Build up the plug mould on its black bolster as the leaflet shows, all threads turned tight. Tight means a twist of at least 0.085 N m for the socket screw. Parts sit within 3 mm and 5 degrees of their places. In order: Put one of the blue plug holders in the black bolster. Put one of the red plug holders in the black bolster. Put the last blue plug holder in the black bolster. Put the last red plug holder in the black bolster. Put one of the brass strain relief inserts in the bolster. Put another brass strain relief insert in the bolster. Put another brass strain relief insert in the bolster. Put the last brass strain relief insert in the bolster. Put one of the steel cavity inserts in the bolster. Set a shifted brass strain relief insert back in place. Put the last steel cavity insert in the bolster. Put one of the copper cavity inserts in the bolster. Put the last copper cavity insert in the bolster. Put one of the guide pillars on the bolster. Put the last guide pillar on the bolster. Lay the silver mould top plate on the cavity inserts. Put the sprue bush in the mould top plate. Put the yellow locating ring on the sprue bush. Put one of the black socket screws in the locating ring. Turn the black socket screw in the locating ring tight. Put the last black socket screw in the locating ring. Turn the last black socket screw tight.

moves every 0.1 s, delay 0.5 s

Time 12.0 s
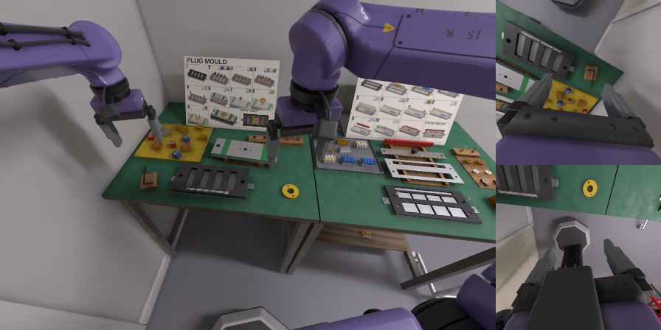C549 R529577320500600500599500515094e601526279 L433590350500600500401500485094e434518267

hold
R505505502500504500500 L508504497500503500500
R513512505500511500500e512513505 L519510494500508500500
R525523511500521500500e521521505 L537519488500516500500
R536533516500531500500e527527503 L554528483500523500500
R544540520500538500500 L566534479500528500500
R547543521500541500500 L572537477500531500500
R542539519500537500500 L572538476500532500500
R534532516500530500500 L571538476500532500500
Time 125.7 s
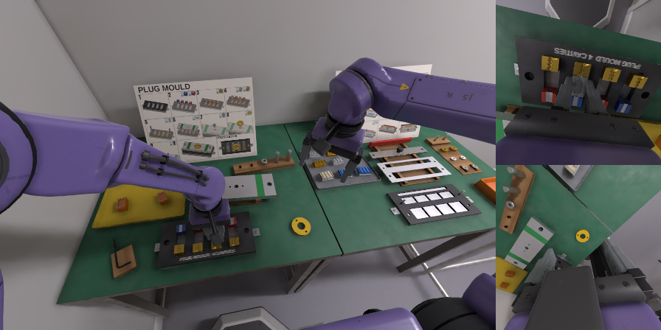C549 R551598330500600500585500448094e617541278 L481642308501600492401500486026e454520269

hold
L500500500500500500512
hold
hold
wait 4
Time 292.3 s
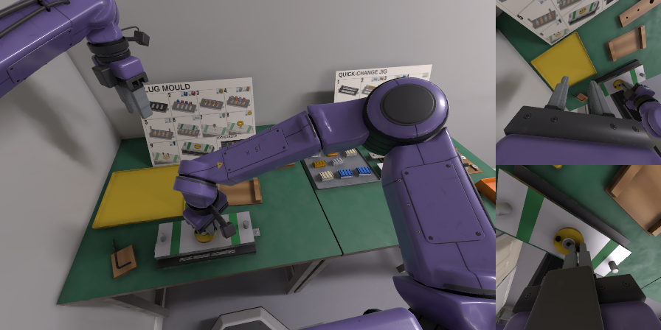C549 R480632307500600500577500564008e557544309 L437573358500600501585500447038e413538280

R501500500500575500500
R501500500500575500500
R501500500500575500500
R501500500500575500500
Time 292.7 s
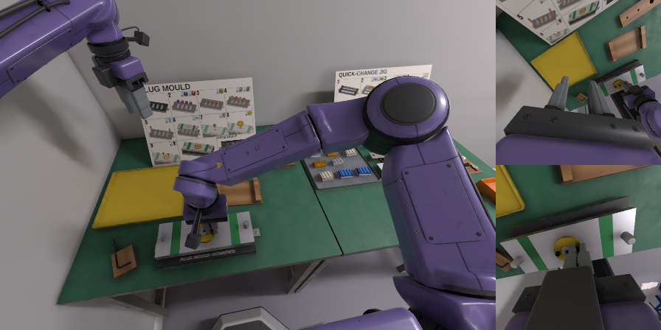C549 R480632307500600500599500487008e557544309 L437573358500600500585500447038e413538280

R501500500500575500500e498496497
R501500499500575500500
R501500499500575500500
R501500499500575500500
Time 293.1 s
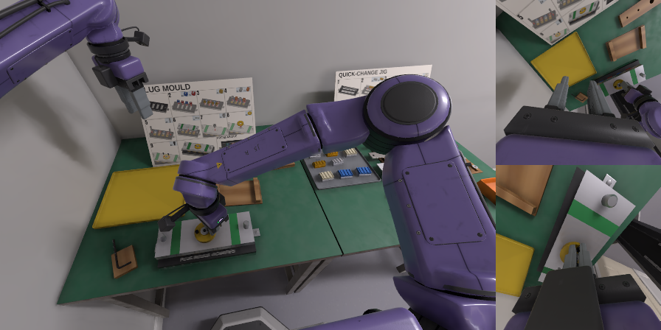C549 R480632307500600500558500418008e557543308 L437573358500600501585500447038e413538280

R501500499500575500500
R501500499500575500500e497495497
R501500499499575500500
R501500499499575500500
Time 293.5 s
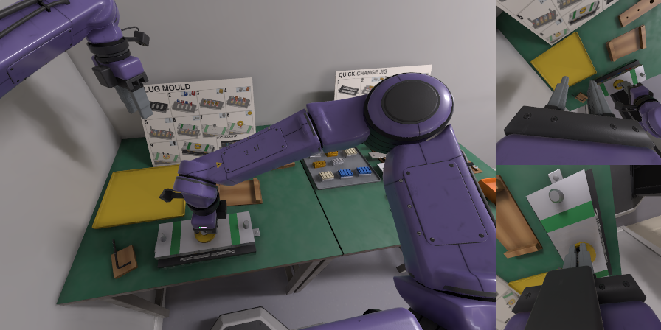C549 R480632307500600500479500402008e556542307 L437573358500600500585500447038e413538280

R501500499499574500500
R501500499500574499500e495494496
R501500499500575499500
R501500499500575499500
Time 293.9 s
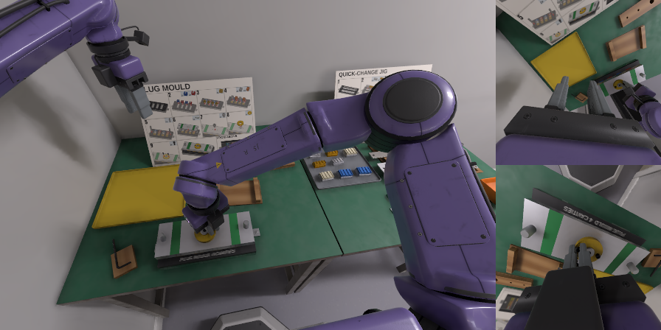C549 R480632307500600501413500450008e556541307 L437573358500600500585500447038e413538280

R501500499500575500500e496493495
R500500499500575500500
R500500499500575500500
R500500499499563500500
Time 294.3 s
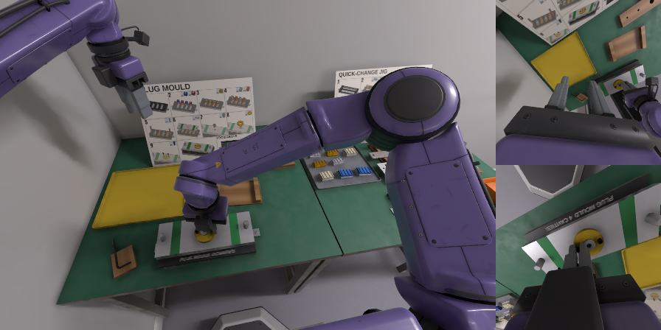C549 R480632307500600500404500529008e555539306 L437573358500600500585500447038e413538280

R500500499499540500500e498495496
hold
R500500499500506500500
hold
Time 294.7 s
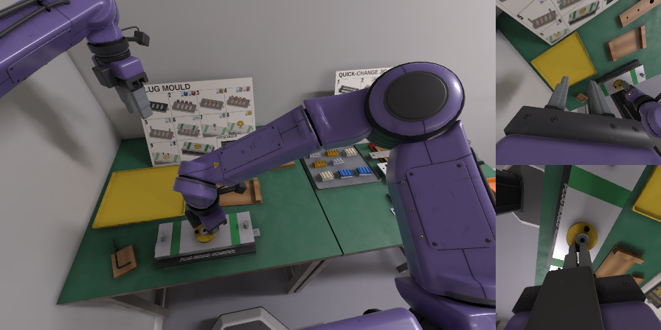C549 R480632307500600501457500590008e553537304 L437573358500600500585500447038e413538280

hold
hold
R500499499500499500510
R500498499500496500508
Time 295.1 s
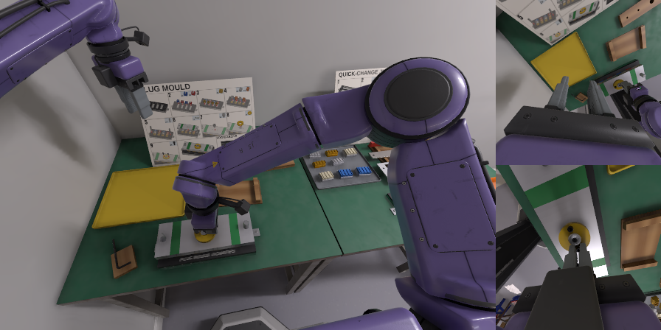C549 R480632307500600500501500600008e553536303 L437573358500600500585500447038e413538280

R500498500500477500500
R501499501500456500500
R501500501500438500500
R500500501500430500500
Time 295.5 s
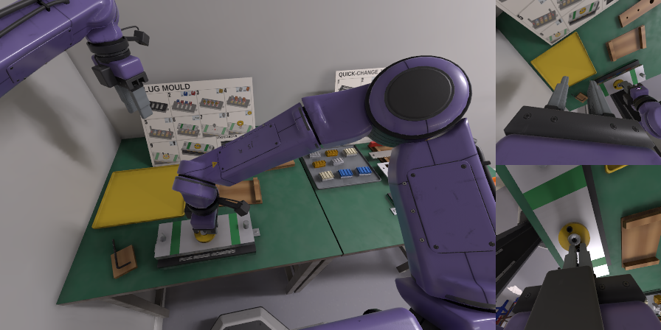C549 R480632307500600500502500600012e553536303 L437573358500600500585500447038e413538280

R500500500500428500500
R500500500500427500500
R500500500500427500500e502504503
R500500500500427500500
